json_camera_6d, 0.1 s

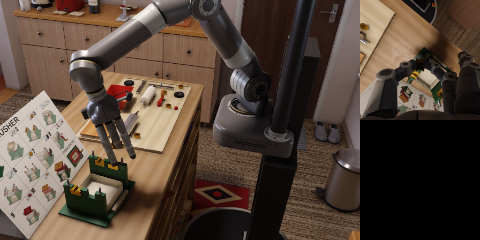R -210 70 1190, 23 80 55, 33 46 -82, 13, tips 0 -20 175, 30 100 175, 0 16 177, -30 95 176. Base. Camera 877, 4 -85 -53
{"arm": {"position": [-0.210, 0.070, 1.190], "rotation": [0.916, -0.370, 0.157, 0.329, 0.464, -0.823], "gripper": 0.013, "thumb": [0.000, -0.020, 0.175], "index": [0.030, 0.100, 0.175], "middle": [0.000, 0.016, 0.177], "ring": [-0.030, 0.095, 0.176]}, "base": [0.000, 0.000, 0.000]}

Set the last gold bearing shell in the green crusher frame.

{"arm": {"position": [-0.228, 0.092, 1.149], "rotation": [0.957, -0.289, -0.028, 0.115, 0.468, -0.876], "gripper": 0.000, "thumb": [0.000, -0.001, 0.167], "index": [0.030, 0.100, 0.175], "middle": [0.000, -0.012, 0.163], "ring": [-0.030, 0.095, 0.176]}, "base": [0.000, 0.000, 0.000]}
